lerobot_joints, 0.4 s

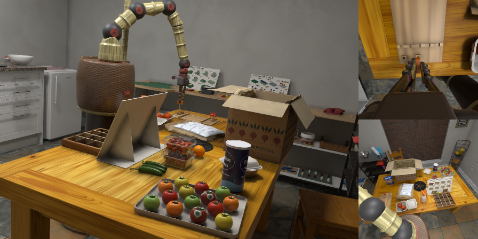R joints -58 44 22 95 1 19 49, 327 474 899, 0 0 -100, 14 -99 0, 11. Torso joints 409. Base. Camera 1622 -1582 1302, -52 83 -22, 83 55 11
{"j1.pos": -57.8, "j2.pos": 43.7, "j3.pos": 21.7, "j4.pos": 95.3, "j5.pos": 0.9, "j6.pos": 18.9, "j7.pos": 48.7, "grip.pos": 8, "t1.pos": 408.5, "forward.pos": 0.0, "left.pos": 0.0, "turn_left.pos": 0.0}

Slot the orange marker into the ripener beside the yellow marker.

{"j1.pos": -54.4, "j2.pos": 34.1, "j3.pos": 22.8, "j4.pos": 103.9, "j5.pos": -0.2, "j6.pos": 19.3, "j7.pos": 50.4, "grip.pos": 0, "t1.pos": 408.5, "forward.pos": -0.1, "left.pos": 0.2, "turn_left.pos": 0.0}
